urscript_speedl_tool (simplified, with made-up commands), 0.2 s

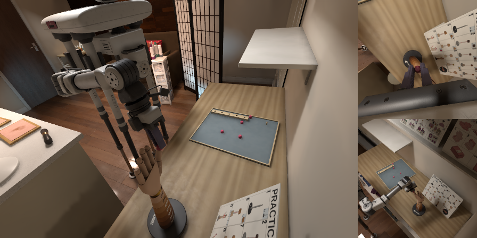R -110 352 358, 24 95 -18, 70 -30 -65, 17. Base. Camera 680, -8 60 80, 99 14 0

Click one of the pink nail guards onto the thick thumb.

speedl(in_tool([0.009, -0.001, -0.020, 0.00, 0.00, 0.00]), a=5)
rq_move(254)
set_base([0.000, 0.000, 0.00])
